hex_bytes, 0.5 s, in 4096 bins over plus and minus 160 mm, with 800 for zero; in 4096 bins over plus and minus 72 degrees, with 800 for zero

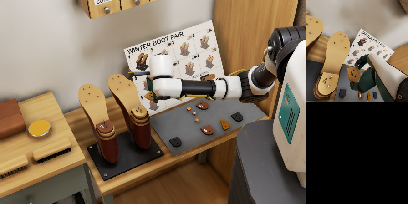R -37 931 1047, 0 100 -1, -15 1 99, 49, tips 14 15 124, 24 80 125, 6 78 125, -10 41 60, -22 40 54. Base. Camera 1912, -3 68 73, 100 4 0

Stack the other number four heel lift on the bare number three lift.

E1557864280180088EA54800800800800800800800800800800800800800800800800800800
